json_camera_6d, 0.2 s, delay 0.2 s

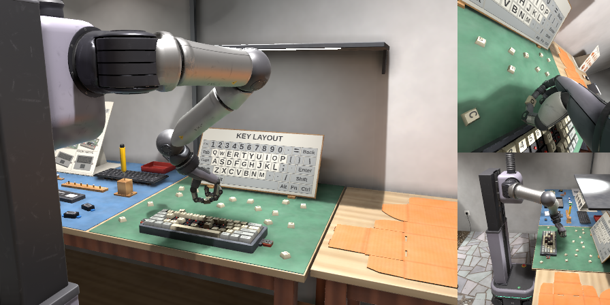R -59 138 1096, 0 97 23, 96 -6 26, 6, tips 14 25 90, 15 51 92, 5 37 56, -8 35 50. Base. Camera 421, -1 -97 -22
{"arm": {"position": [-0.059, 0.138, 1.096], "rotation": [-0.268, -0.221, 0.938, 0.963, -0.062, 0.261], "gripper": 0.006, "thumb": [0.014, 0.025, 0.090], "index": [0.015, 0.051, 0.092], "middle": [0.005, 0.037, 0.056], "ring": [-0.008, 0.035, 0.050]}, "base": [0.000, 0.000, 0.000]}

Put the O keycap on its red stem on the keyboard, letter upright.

{"arm": {"position": [-0.019, 0.158, 1.009], "rotation": [0.291, -0.212, 0.933, 0.957, 0.063, -0.284], "gripper": 0.000, "thumb": [0.015, 0.028, 0.089], "index": [0.016, 0.048, 0.090], "middle": [0.005, 0.037, 0.056], "ring": [-0.008, 0.035, 0.050]}, "base": [0.000, 0.000, 0.000]}
